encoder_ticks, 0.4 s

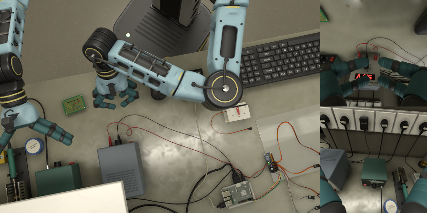R joints 71 8 -49 68 57 -50 83, 696 70 226, 63 66 -42, 74 -67 6, 112, tips 19 -95 113, 19 94 113, -19 94 113, -19 -93 114. L joints 88 35 -85 117 62 -112 33, 471 155 113, 39 36 -85, -73 69 -4, 13, tips 19 15 109, 19 -15 109, -19 -15 109, -19 15 109. Torso joints 534. Camera 494 322 1003, -10 -7 -99, -56 83 0
2851,2143,1494,2817,2699,1484,2995,112,19,-95,113,19,94,113,-19,94,113,-19,-93,114,3048,2447,1087,3378,2755,777,2418,13,19,15,109,19,-15,109,-19,-15,109,-19,15,109,534

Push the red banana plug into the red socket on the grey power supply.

done
